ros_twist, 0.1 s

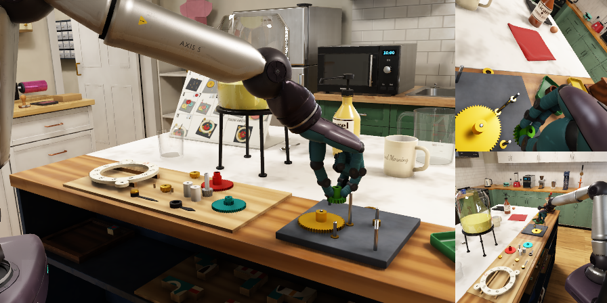R 649 -37 106, 5 0 -100, 100 -6 5, 7, tips 16 36 124, 24 57 126, 6 58 125, -11 43 56, -22 42 51. Base. Camera 298 -679 359, 24 94 -25, 97 -26 -3

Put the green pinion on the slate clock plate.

twist: {linear: {x: -0.002, y: -0.001, z: -0.092}, angular: {x: 0.00, y: 0.00, z: 0.00}}
gripper: {position: 0.000}
thumb: {thumb_x: 0.000, thumb_y: 0.000, thumb_z: 0.000}
index: {index_x: 0.000, index_y: 0.000, index_z: 0.000}
middle: {middle_x: 0.000, middle_y: 0.000, middle_z: 0.000}
ring: {ring_x: 0.000, ring_y: 0.000, ring_z: 0.000}
little: {little_x: 0.000, little_y: 0.000, little_z: 0.000}
cmd_vel: {linear: {x: 0.000, y: 0.000}, angular: {z: 0.00}}
